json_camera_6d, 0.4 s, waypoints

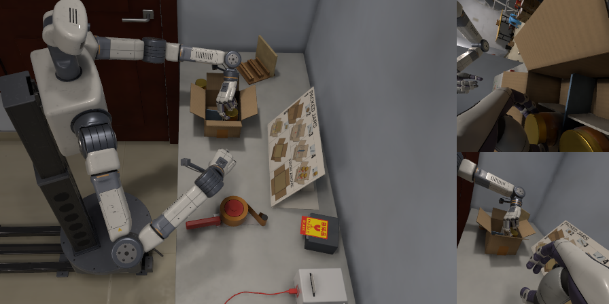R -41 40 1599, -12 18 98, 53 -82 22, 31, tips 15 24 124, 24 70 126, 6 69 125, -10 41 66, -21 39 59. L 8 -168 1884, 33 76 56, 61 -63 49, 46, tips 15 -12 124, 24 -73 126, 6 -74 126, -10 -43 56, -22 -42 51. Base. Camera 1550, 7 -58 -81
{"right": {"position": [-0.041, 0.040, 1.599], "rotation": [-0.838, -0.545, -0.005, 0.531, -0.818, 0.221], "gripper": 0.031, "thumb": [0.015, 0.024, 0.124], "index": [0.024, 0.070, 0.126], "middle": [0.006, 0.069, 0.125], "ring": [-0.010, 0.041, 0.066], "little": [-0.021, 0.039, 0.059]}, "left": {"position": [0.008, -0.168, 1.884], "rotation": [-0.723, -0.180, 0.667, 0.605, -0.630, 0.487], "gripper": 0.046, "thumb": [0.015, -0.012, 0.124], "index": [0.024, -0.073, 0.126], "middle": [0.006, -0.074, 0.126], "ring": [-0.010, -0.043, 0.056], "little": [-0.022, -0.042, 0.051]}, "base": [0.000, 0.000, 0.000]}

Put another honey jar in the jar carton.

{"right": {"position": [-0.042, 0.040, 1.599], "rotation": [-0.841, -0.542, -0.003, 0.527, -0.820, 0.223], "gripper": 0.030, "thumb": [0.015, 0.024, 0.124], "index": [0.024, 0.070, 0.126], "middle": [0.006, 0.069, 0.125], "ring": [-0.010, 0.041, 0.066], "little": [-0.021, 0.039, 0.060]}, "left": {"position": [0.005, -0.159, 1.902], "rotation": [-0.725, -0.165, 0.668, 0.600, -0.629, 0.495], "gripper": 0.032, "thumb": [0.017, -0.043, 0.118], "index": [0.022, -0.058, 0.121], "middle": [0.006, -0.058, 0.121], "ring": [-0.010, -0.042, 0.056], "little": [-0.021, -0.042, 0.051]}, "base": [0.000, 0.000, 0.000]}
